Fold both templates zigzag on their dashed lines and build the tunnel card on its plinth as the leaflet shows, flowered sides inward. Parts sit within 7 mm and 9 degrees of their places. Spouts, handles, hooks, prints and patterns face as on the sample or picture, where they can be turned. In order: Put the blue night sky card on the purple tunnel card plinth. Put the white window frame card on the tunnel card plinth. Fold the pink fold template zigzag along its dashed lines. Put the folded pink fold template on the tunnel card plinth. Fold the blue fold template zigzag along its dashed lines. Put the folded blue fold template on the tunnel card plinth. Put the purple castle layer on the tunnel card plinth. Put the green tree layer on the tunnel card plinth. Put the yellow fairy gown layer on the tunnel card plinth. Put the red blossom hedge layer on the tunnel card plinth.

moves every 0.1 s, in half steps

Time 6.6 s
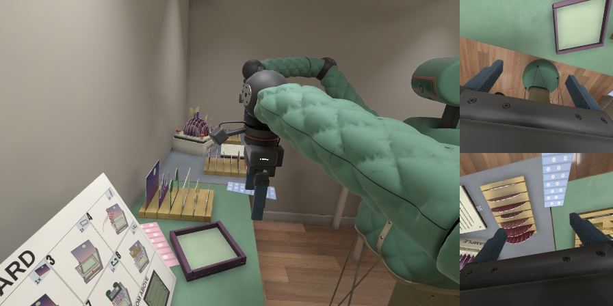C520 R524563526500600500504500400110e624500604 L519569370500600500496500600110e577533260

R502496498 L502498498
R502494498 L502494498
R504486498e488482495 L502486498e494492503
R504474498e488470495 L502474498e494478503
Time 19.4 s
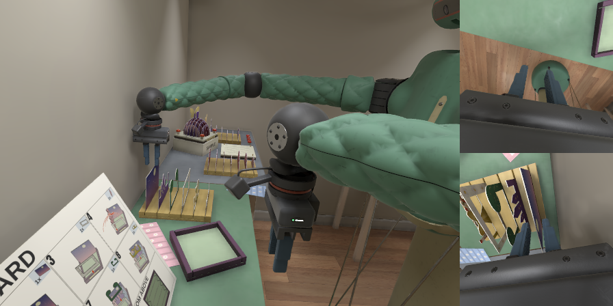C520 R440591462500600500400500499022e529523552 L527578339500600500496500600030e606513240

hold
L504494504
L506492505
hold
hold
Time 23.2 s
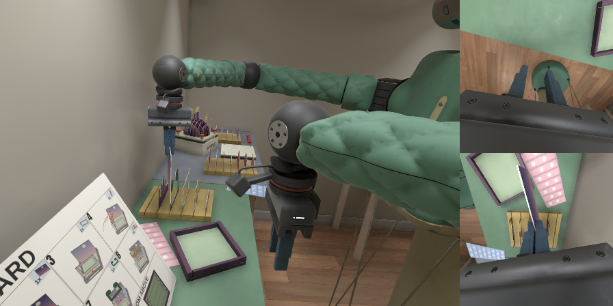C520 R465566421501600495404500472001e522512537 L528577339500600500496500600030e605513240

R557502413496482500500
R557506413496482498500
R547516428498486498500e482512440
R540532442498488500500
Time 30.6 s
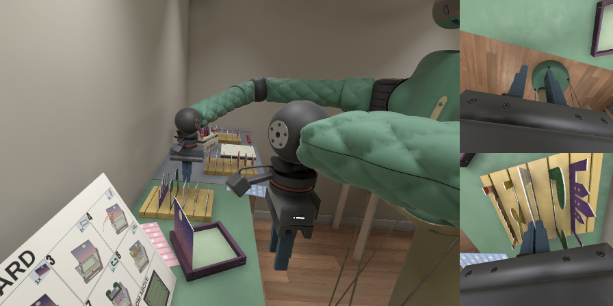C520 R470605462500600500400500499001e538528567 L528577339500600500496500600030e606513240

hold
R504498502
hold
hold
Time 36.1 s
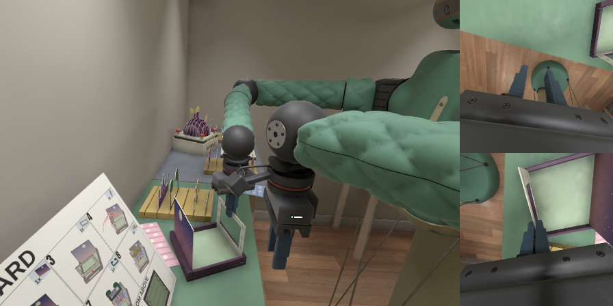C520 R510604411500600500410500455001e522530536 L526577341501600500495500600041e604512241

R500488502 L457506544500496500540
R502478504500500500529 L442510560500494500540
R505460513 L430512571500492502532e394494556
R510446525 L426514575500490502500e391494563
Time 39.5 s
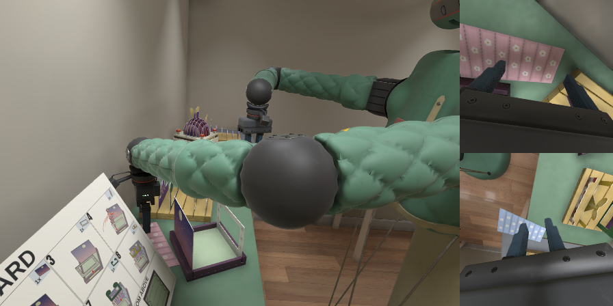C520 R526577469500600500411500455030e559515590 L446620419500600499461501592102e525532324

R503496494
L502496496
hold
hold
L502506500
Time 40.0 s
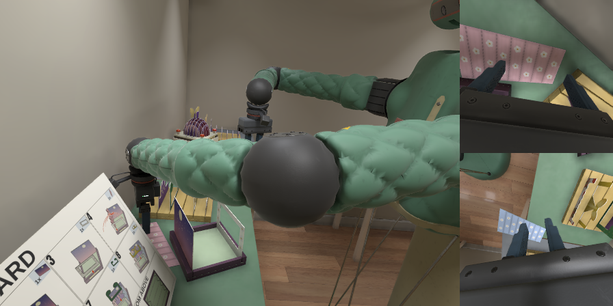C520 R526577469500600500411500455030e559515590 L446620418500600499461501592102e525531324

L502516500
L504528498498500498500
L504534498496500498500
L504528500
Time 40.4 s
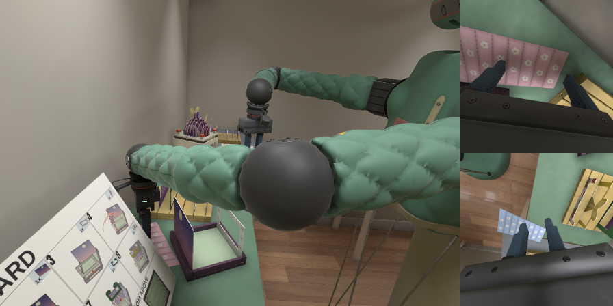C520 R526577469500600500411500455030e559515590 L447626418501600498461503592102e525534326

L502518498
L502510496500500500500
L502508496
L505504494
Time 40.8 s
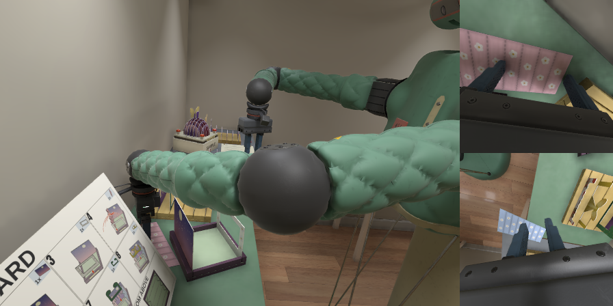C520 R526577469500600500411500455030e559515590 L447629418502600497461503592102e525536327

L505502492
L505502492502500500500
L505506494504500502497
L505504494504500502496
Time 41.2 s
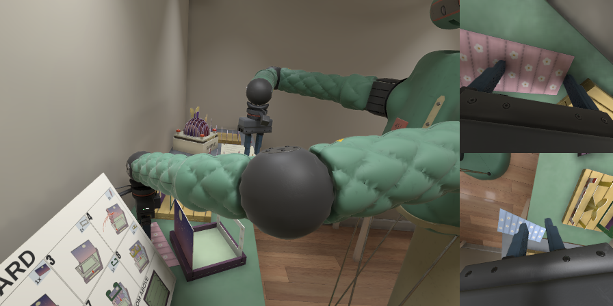C520 R526577469500600500411500455030e559515590 L447630418500600499461501592102e525537325

hold
L502502498504500500497
L502502498506500503500
L502502498508500503500
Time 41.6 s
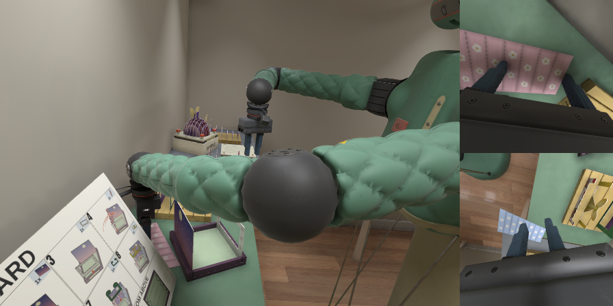C520 R526577469500600500411500455030e559515590 L447630417500600501461499592096e526537324

L502500498510500503500
hold
L502502498504500502500
hold
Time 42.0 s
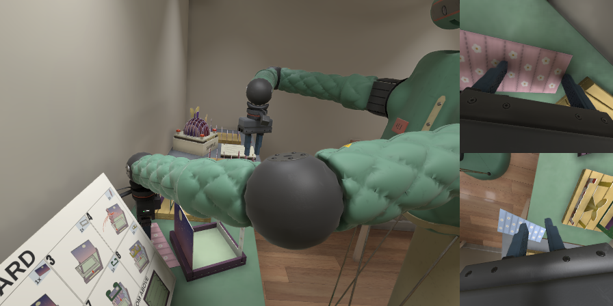C520 R526577469500600500411500455030e559515590 L447629417499600504461496592096e527538322

hold
L502496498504500502506
L502490498502500500500
L502490500494500497500
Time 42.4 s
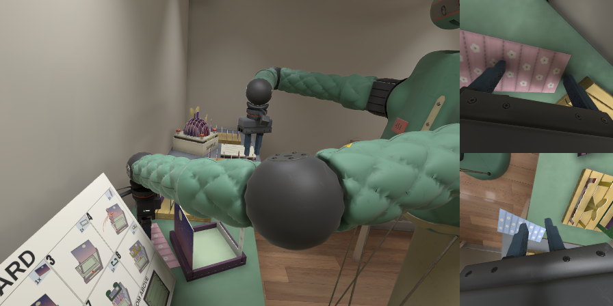C520 R526577469500600500411500455030e559515590 L447629417499600504461496592102e527537322

L502494502486500495500
L502502502488500495500
L504506500
L505504492
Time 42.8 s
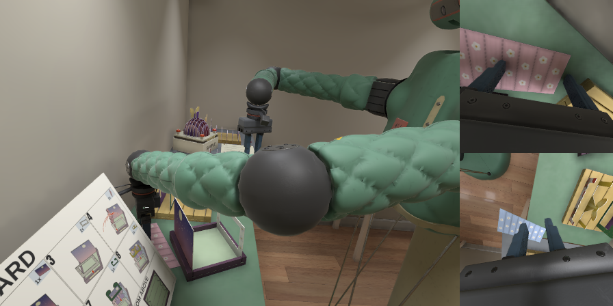C520 R526577469500600500411500455030e559515590 L447630418502600497461504592102e525536326

L505502488
L505504488502500502500
L505506492504500502497
L504506496504500500496
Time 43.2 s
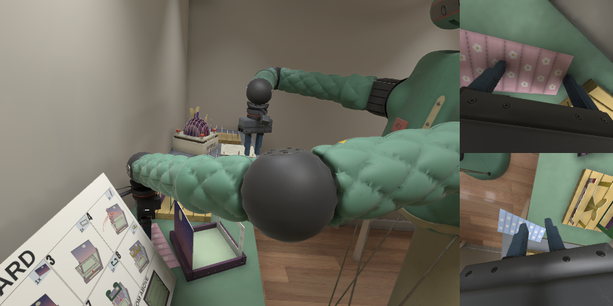C520 R526577469500600500411500455030e559515590 L447630417500600499461501592102e526537324

L502504498502500500500
L502504500504500502497
L502504500506500503500
L504502498510500503500
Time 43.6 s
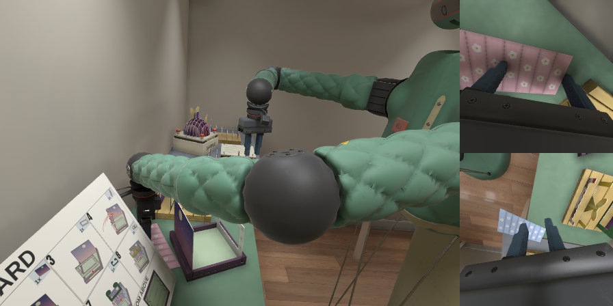C520 R526577469500600500411500455030e559515590 L447630416500600500461500592096e526537323

L504502498510500505500
hold
hold
L502504500504500500500
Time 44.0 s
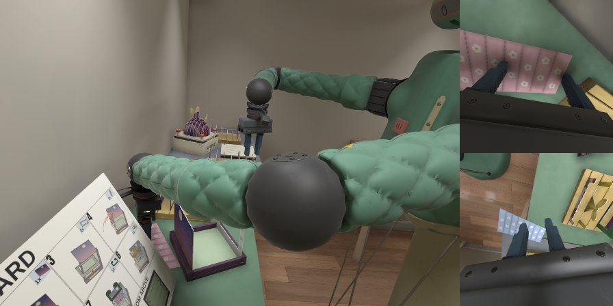C520 R526577469500600500411500455030e559515590 L447629416498600503461497592096e527537321

hold
L502504500504500500506
L502496500
L502490500
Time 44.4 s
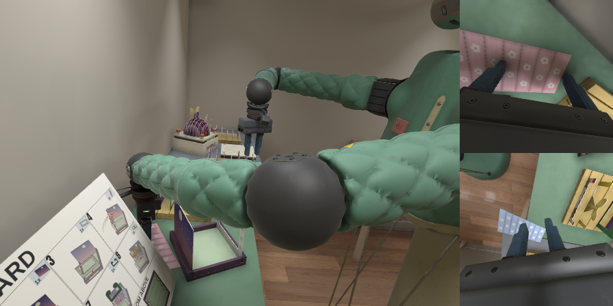C520 R526577469500600500411500455030e559515590 L447629416499600504461496592102e527538321

L502490498494500497500
L502494500486500495500
L504500502488500497500
L504506498
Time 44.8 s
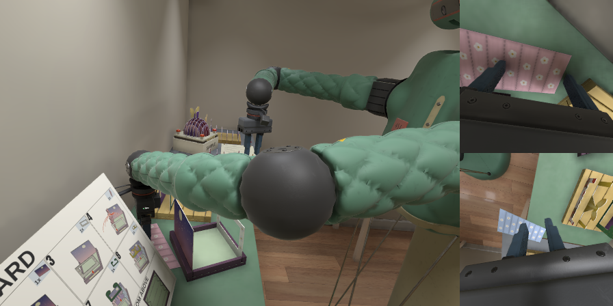C520 R526577469500600500411500455030e559515590 L447629417501600497461503592102e525536325

L505504494500500500500
L505502490
L505504490502500500500
L505506494504500502497
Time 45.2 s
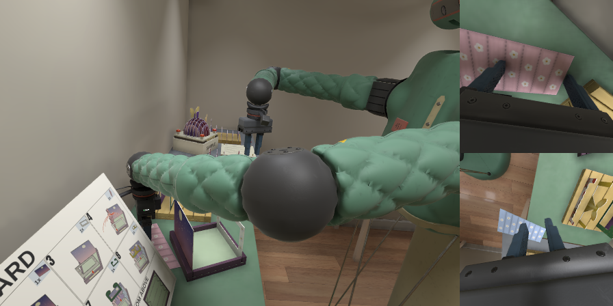C520 R526577469500600500411500455030e559515590 L448630416501600498461502592103e526537324

L502506496
L502504496502500500500
L502504496504500500500
L502504496506500503500
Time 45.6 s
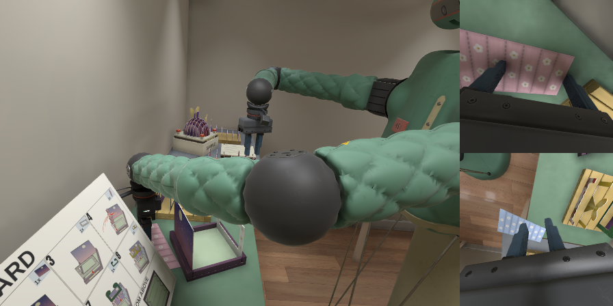C520 R526577469500600500411500455030e559515590 L448630416500600499461501592101e526537323

L502502496508500503500
L502502496510500503500
hold
L502504496504500502500
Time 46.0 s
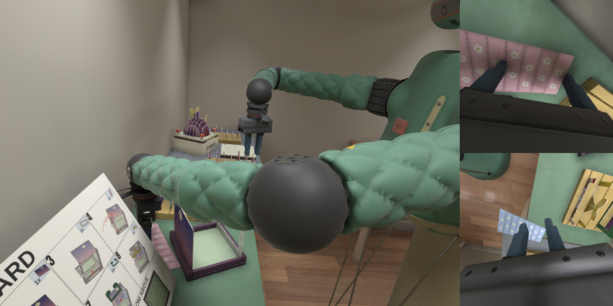C520 R526577469500600500411500455030e558515590 L448629415499600504461496592099e527538320

L502504498504500502497
hold
hold
hold
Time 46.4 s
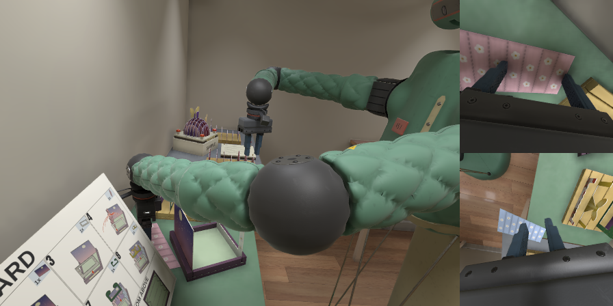C520 R526577469500600500411500455030e558515590 L448629415499600504461496592096e527538320

hold
hold
L502498500502500502506
L502492500500500500500
L500490504494500497500
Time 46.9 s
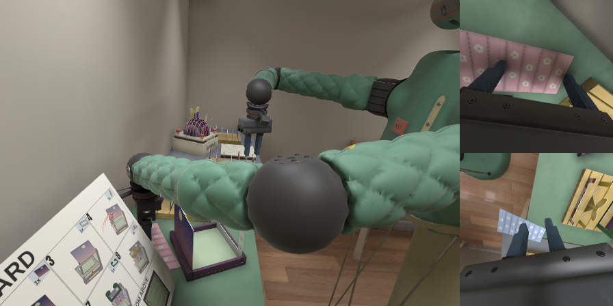C520 R526577469500600500411500455030e559515590 L448629415499600503461497592102e527537320

L499494506486500495500
L501500506
L502506500496500498500
L505506492
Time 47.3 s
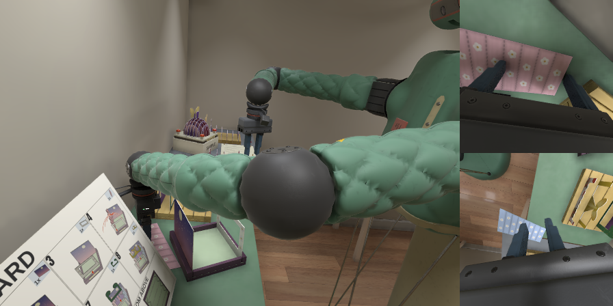C520 R526577469500600500411500455030e559515590 L447630416502600497461504592102e525537325

L507500491
L505504490502500502500
L505506494504500502497
R502498498 L502506496
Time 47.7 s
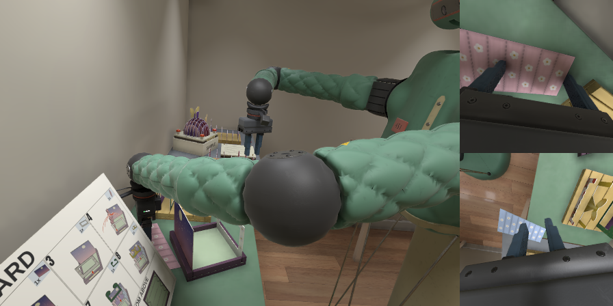C520 R526577469500600500411500455030e559515590 L448630415501600499461501592102e526537323

L502504498502500500496
L502504498504500502500
L502504496506500503500
L502502496508500503500
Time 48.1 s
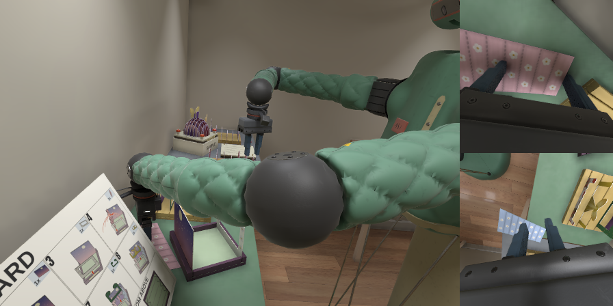C520 R526577469500600500411500455030e558515590 L448630416500600501461499592099e527537322

L502502496510500503500
L502502496508500503500
hold
hold
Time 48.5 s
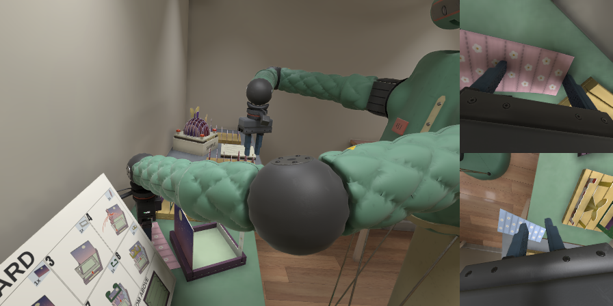C520 R526577469500600500411500455030e558515590 L448629416499600504461496592099e527538320

L502502496510500505497
L505500494517500508500
L505500490519500508500e515518471
L505500490515500508497
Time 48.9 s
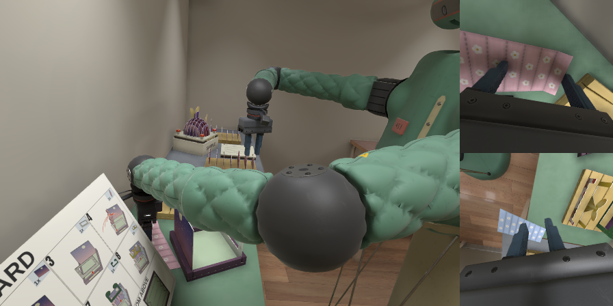C520 R526577469500600500411500455030e558515590 L448628415495599513461485591095e530539315

L505504490512500505500
L505506488508500503497
L507508487
L508510485502500500497
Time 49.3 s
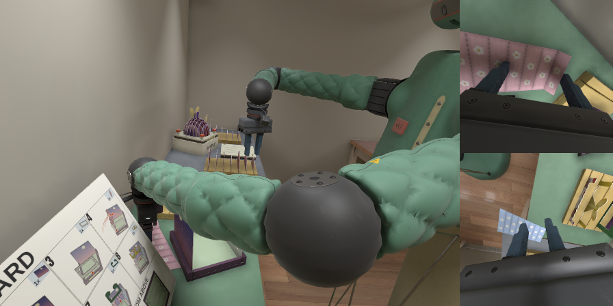C520 R526577469500600500410500455030e559515590 L449628414493598518462481590087e532539310

L508512485500500500500
L508512485498500500497
L508512483
L507512487498498498497
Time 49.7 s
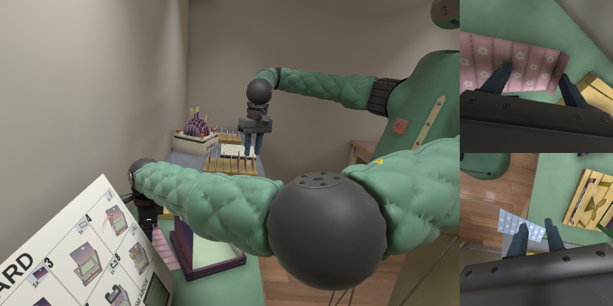C520 R526577469500600500411500455030e558515590 L449628412493598516462482591078e532539309

L505512488
L505510492500500500497
hold
L502508496502500500497
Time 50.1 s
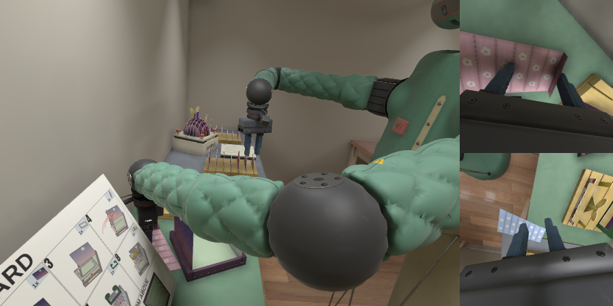C520 R526577469500600500411500455030e558515590 L450628411494599515461484591071e532539309

hold
L500506498502500502497
hold
L500506500502500502497
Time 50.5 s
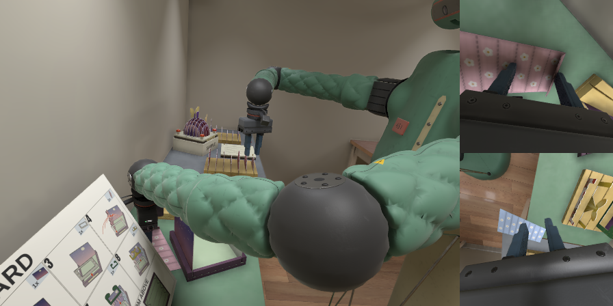C520 R526577469500600500411500455030e559515590 L450628411494599515461484591066e532539309

L502502500500500500494
L502494500496502498500
L499492512490502495500
L491494527486500495500
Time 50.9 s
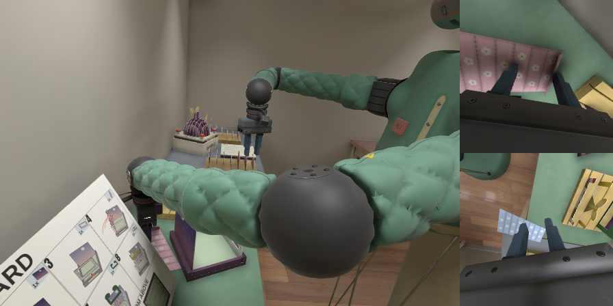C520 R526577469500600500410500455030e559515590 L449628412497600509461490592062e530538312

L486498539484500494500
L484500539486500495500
L489500529490500497500
hold
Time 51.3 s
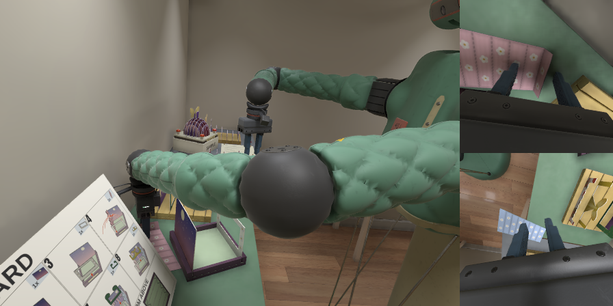C520 R526577469500600500411500455030e559515590 L446629420500600500461500592062e525537325

L502498500
hold
L502498498500500500460
L502498498500500500460
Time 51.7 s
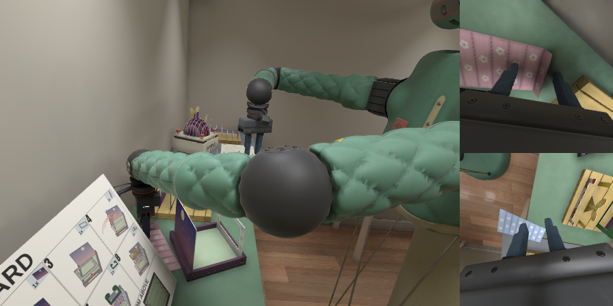C520 R526577469500600500411500455030e558515590 L446629420500600500461500592062e525537326

L502498500500500500460
L502496498500500500460
L502496498500500500466
hold
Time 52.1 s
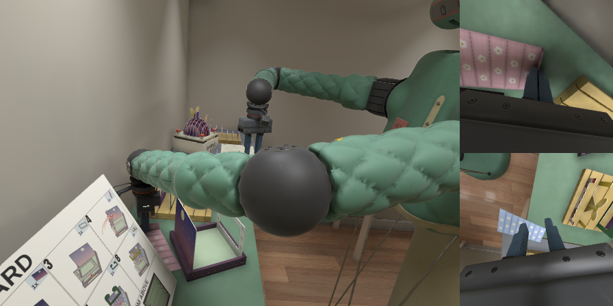C520 R526577469500600500410500455030e559515590 L446629420500600500461500592000e525537326

hold
hold
hold
hold
R500496496498506498500 L502488498
